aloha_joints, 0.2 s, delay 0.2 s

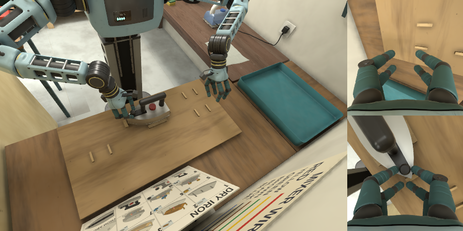R joints 65 65 -85 128 -111 63 -84, 394 -149 883, 17 29 -94, 86 -52 -1, 23, tips 18 -20 130, 19 20 131, -19 9 127, -19 -10 127. L joints 89 63 -100 119 -119 67 -116, 503 230 935, 43 0 -90, -90 0 -43, 40, tips 19 28 131, 19 -28 131, -19 -28 131, -19 28 131. Torso joints 710. Base. Camera 803 -249 1507, -42 36 -83, 49 86 13
[1.548, 1.093, -1.751, 2.080, -2.076, 1.176, -2.029, 0.36, 0.019, 0.028, 0.131, 0.019, -0.028, 0.131, -0.019, -0.028, 0.131, -0.019, 0.028, 0.131, 1.136, 1.126, -1.485, 2.233, -1.936, 1.106, -1.470, 0.20, 0.018, -0.020, 0.130, 0.019, 0.020, 0.131, -0.019, 0.009, 0.127, -0.019, -0.010, 0.127, 0.710, 0.000, 0.000, 0.000]

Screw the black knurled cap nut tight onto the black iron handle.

[1.548, 1.093, -1.751, 2.080, -2.076, 1.177, -2.029, 0.36, 0.019, 0.028, 0.131, 0.019, -0.028, 0.131, -0.019, -0.028, 0.131, -0.019, 0.028, 0.131, 1.204, 0.946, -1.462, 1.868, -1.507, 1.302, -2.725, 0.15, 0.018, -0.018, 0.131, 0.019, 0.016, 0.132, -0.019, 0.016, 0.131, -0.019, -0.016, 0.131, 0.710, 0.000, 0.000, 0.000]
